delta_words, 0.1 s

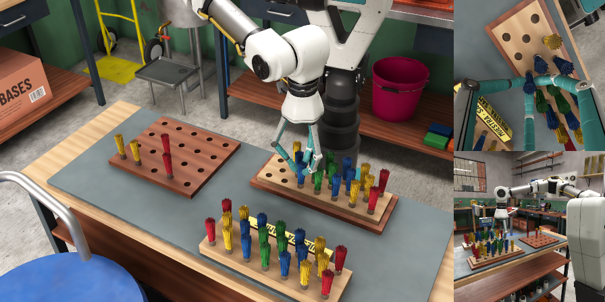R 126 712 802, 3 100 -1, 100 -3 -5, 13, tips 0 -12 198, 12 6 198, -11 6 198. Base. Camera 1659, -4 63 77, 100 6 0

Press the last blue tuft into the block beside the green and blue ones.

R left 1 down 12 tipaway 0 close 1t500520492i475486489m525487489 B500500500
